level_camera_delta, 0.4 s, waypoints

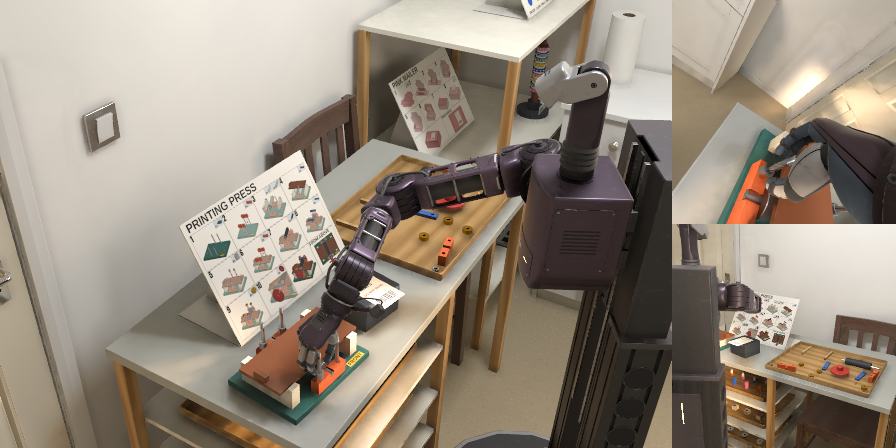R -31 1067 1118, -3 100 3, -73 0 -68, 28, tips 13 18 104, 20 59 105, 5 60 105, -8 34 54, -18 34 48. Base. Camera 1153, 0 55 84, 100 0 0

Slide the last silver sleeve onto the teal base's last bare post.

R528430542499488499501t499500500i500501500m500501500r500500501l501500501 B499500500
